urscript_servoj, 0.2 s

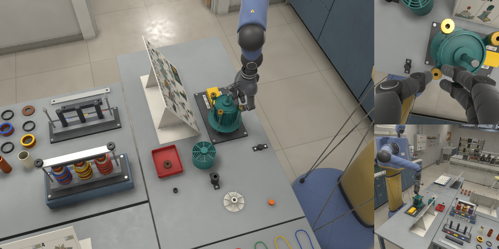R joints 98 52 -122 124 -67 -9 -121, 583 -300 203, 0 0 -100, 16 -99 0, 13, tips 0 -18 176, 15 17 178, -15 17 178. Torso joints 899. Base. Camera 1033 484 1357, -15 -54 -83, -96 27 0
servoj([1.7167, 0.9048, -2.1213, 2.1576, -1.1625, -0.1614, -2.1074])
rq_move(233)
set_thumb([0.000, -0.018, 0.176])
set_index([0.015, 0.017, 0.178])
set_middle([-0.015, 0.017, 0.178])
set_torso([0.899])
set_base([0.000, 0.000, 0.0000])

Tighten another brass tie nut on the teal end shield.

servoj([1.7349, 0.8957, -2.1508, 2.1592, -1.1426, -0.1608, -2.5428])
set_base([0.000, 0.000, -0.0002])
